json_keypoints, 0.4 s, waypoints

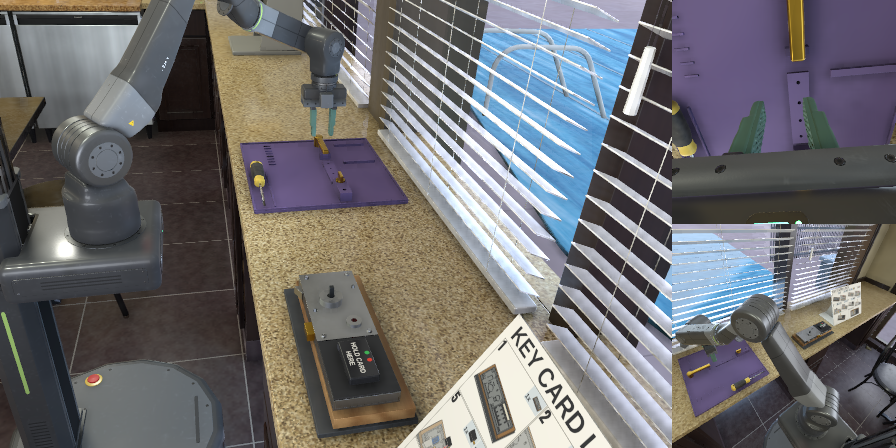R 592 259 978, 0 -1 -100, 100 -2 0, 36. Base. Camera 261 -1140 1544, 23 83 -51, 97 -24 5
{"arm": {"points": [592.2, 259.7, 1098.5, 563.6, 259.5, 978.6, 619.6, 258.5, 978.3]}, "base": [0.0, 0.0, 0.000]}

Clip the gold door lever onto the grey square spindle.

{"arm": {"points": [609.7, 372.5, 1085.1, 581.4, 373.0, 965.2, 637.4, 372.0, 965.0]}, "base": [-0.1, 0.0, 0.000]}
